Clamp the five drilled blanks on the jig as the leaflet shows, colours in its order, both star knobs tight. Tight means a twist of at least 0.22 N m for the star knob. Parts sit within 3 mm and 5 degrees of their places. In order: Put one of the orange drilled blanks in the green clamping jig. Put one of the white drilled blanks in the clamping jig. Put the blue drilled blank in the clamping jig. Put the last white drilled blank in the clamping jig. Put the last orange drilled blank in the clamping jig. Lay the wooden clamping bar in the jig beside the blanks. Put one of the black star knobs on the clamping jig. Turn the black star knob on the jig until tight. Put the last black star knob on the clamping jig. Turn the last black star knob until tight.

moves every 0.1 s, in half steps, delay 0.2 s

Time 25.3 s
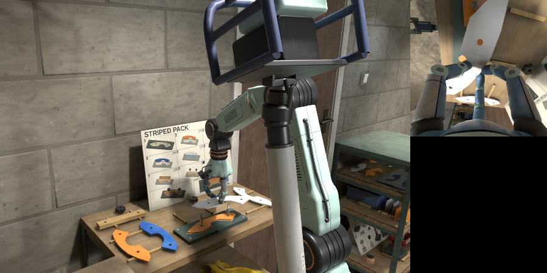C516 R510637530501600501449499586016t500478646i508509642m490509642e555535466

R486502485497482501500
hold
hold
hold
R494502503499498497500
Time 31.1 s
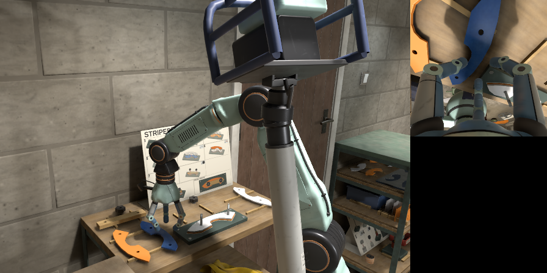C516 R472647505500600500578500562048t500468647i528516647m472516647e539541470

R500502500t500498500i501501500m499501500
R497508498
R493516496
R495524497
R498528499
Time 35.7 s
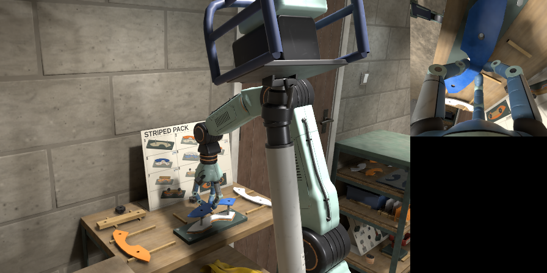C516 R506639528503600500435502576023t500474647i514509644m486509645e552536468

R500508500t500518492
hold
R500502500
hold
hold
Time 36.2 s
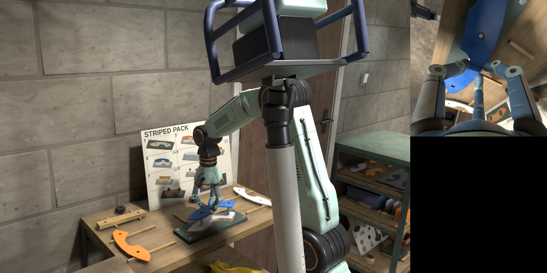C516 R506641528503600500435502576023t500474647i514509644m486509645e552537469

R500504500
R500512500
R500522500
R498530499
R500532500
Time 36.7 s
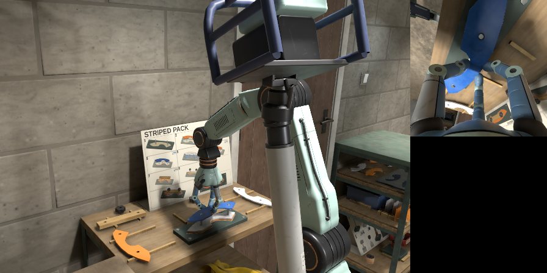C516 R506644528503600500435502576023t500474647i514509644m486509645e551537470

R500530500
R500522500
R500512500
hold
R500502500
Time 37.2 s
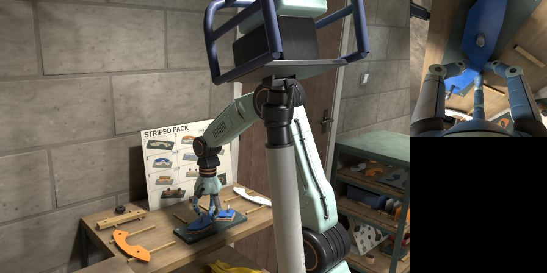C516 R506650528503600500435502576023t500474647i514509644m486508645e549539472

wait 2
R500500500t500514494i499492498m501492498
R500498500t500505498i500497499m500497499
Rt500499500i501501500m499501500
Rt500497500i503502500m497502500
Rt500496500i505502500m495502500
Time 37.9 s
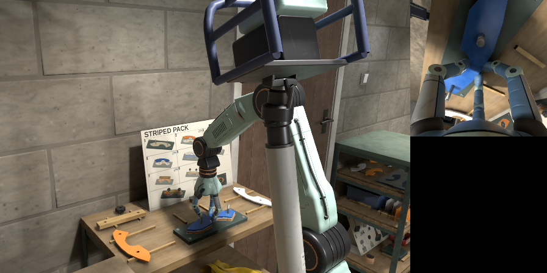C516 R506650528503600500435502576025t500473647i514509644m486509645e549539472

Rt500493499i512505501m487506501
Rt500495500i510505502
R500494500t500499500i508504502m492504502
R500480500t500502500
R504458505503496502500
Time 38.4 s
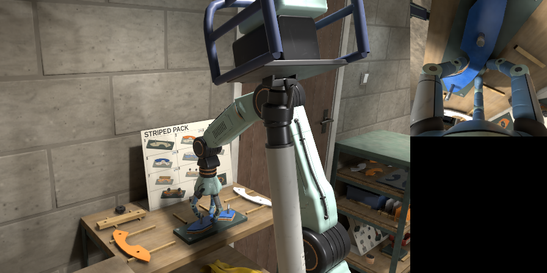C516 R506650528503600500435502576045t500466647i524514646m475515646e549538472

R512434512509488508500
R523428525520474514500
R539440541534456517500
R549460554548444517500
R552484558557442510500
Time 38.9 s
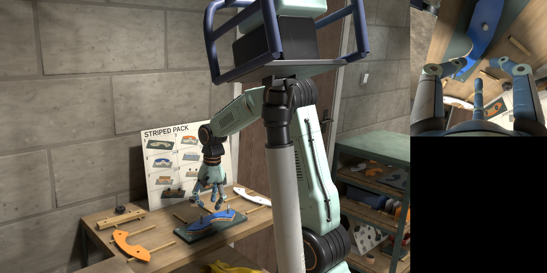C516 R509635533495599511425489565047t500468647i527515646m473515647e559533461

R553502561556442500500
R555512565548442486500
R556520567532444473500m499500500
R556530567515446462500
R554536571496446459500
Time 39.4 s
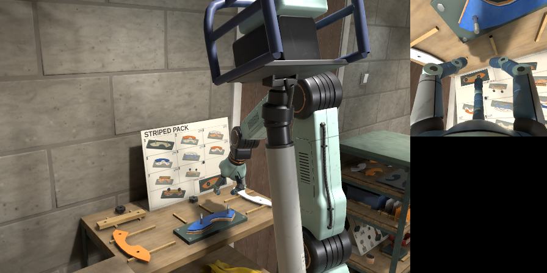C516 R523633550478586546404472506047t500468647i527515647m473515647e562532455

R551538571477444456500
R551536571462442457500
R550536569456442465500
R543532557459450476500
R531522541469464486500
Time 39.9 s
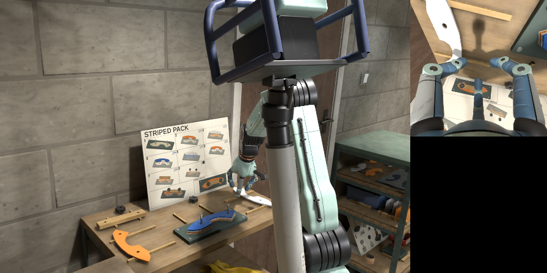C516 R538642569493597521411503455047t500468647i527515647m472515647e556541484

R516512523481480493500
R507506508492492498500
R502502501
hold
hold
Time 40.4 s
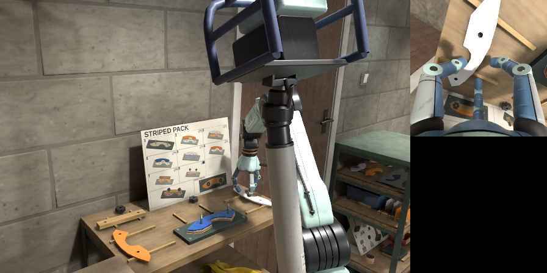C516 R544647576500600500424499434047t500468647i527515647m472515647e555549498

R500508500500498500500
R501516498
R501524498
R499526497
R498524499
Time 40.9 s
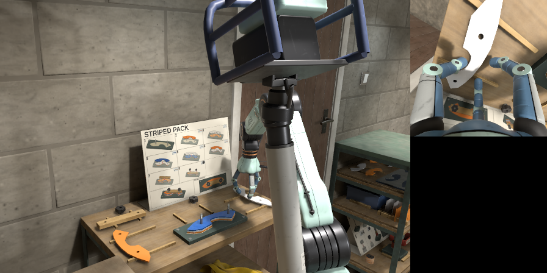C516 R544650576500600500425499434047t500468647i527515647m472515647e555550498

R500518500
hold
R500504500501500498500m499501500
hold
hold
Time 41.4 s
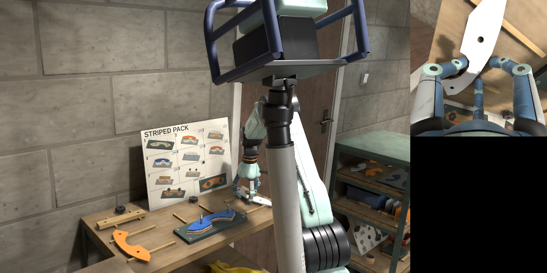C516 R544654575500600500425500434046t500468647i527515647m474515646e554551499

Rt500505500i496498500m503498501
hold
Rt500505500i496498500m503498500
Rt500505500i496498500m505497500
Rt500505500i496498500m505497500
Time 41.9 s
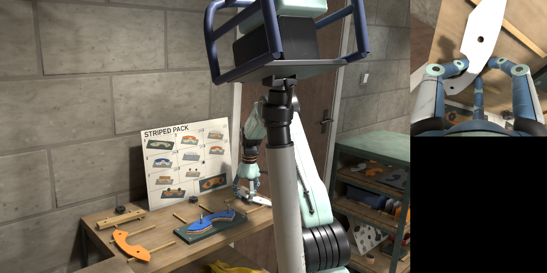C516 R544654575500600500425500434039t500473647i523514647m476514647e554551499

Rt500505500i496497500
Rt500501500i496497500m501500500
Rt500503499i497498499m504497498
Rt500509496i492495496m510493495
Rt500514494i486492493m516490492
R498498499t500515493i486491492m515490492
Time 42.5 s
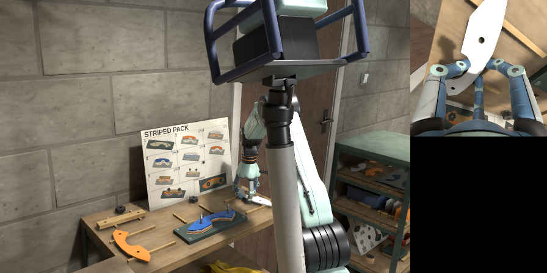C516 R544654575500600500425500434031t500476647i519512647m481512647e554551499

R492486490t500515493i490491494m510490494
R484468479t500514494i492492495m508491495
R469442461500502500500t500513495
R456424444500510500500i493493496
R450430436500528500500
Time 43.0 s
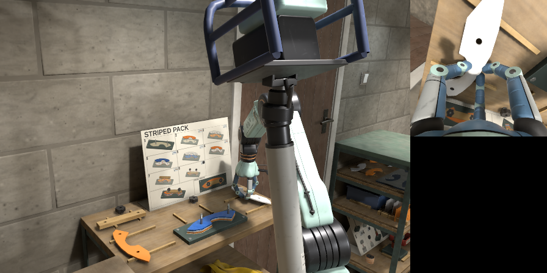C516 R541649572500600500425500434017t500478646i510509643m491510643e554547493

R446448434499546502500
R444472433499564502500
R444490433498578499500
R446498434498584499500
R445500431497584501500
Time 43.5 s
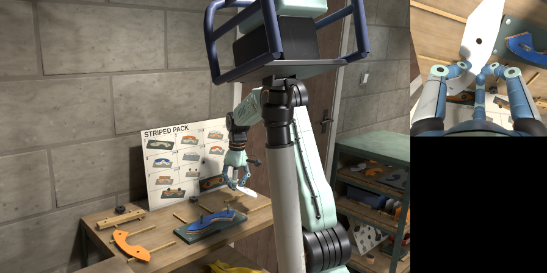C516 R527635554500600501405500469015t500478646i509509642m492509642e553539477

R445502431499584502500
R446504434500582500500
R448506435498580499500
R451508441497574501500
R463508455499556502500
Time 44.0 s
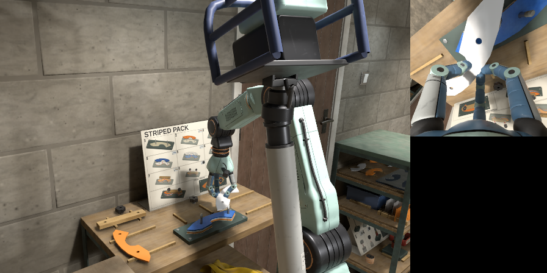C516 R512636536500600501411500546015t500478646i509509642m492509642e554536468

R477504472499536502500
R489502487499518502500
hold
Rt500511496i498495498m503494498
Rt500509496i500496499m501495499
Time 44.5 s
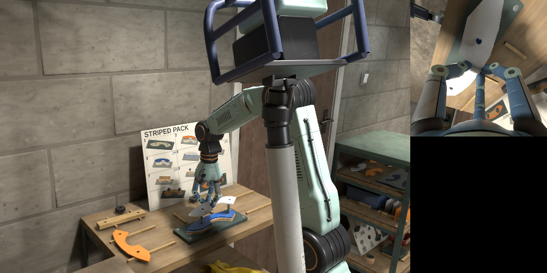C516 R505637527499600500434500575015t500478646i508509642m492509642e554536467

R500500500498500499500
R498502499495500497500
R496504500492502493500
R497506501492502493500
R497508501
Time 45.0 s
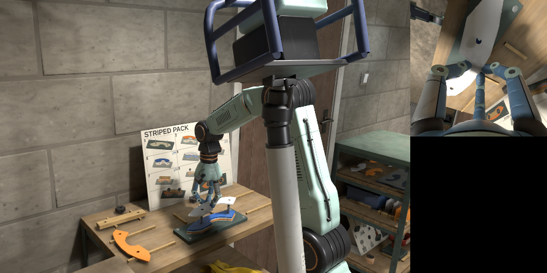C516 R505637527501600497435503576016t500478646i510509643m492509643e552536468

R500510500
R500510500
R500510500
R500508500
hold
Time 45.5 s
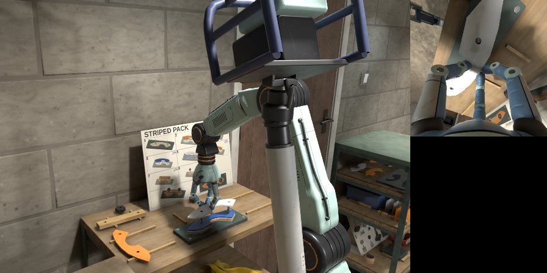C516 R504640527503600495435506576016t500478646i510509643m492509643e551537470

R500502500
hold
hold
R500506500
R500512500
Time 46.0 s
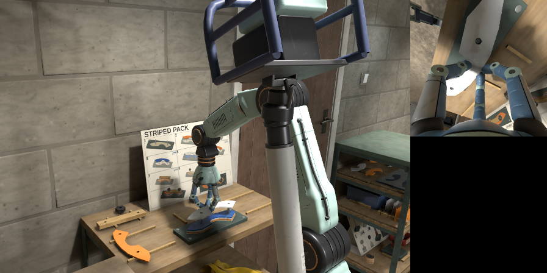C516 R504641527503600495435506576016t500478646i510509643m492509643e550538471

R500520500
R500524500
R500526500
R501526498
R500520500
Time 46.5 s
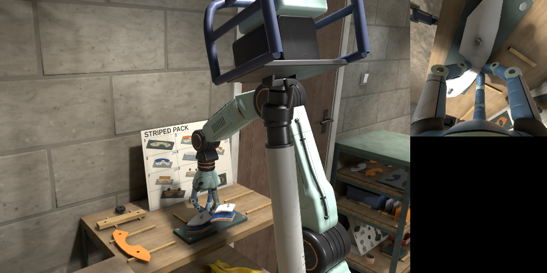C516 R504646527503600495435506576016t500478646i510509643m492509643e549539473

R500510500
hold
hold
hold
Rt500507497i500497499m500496499
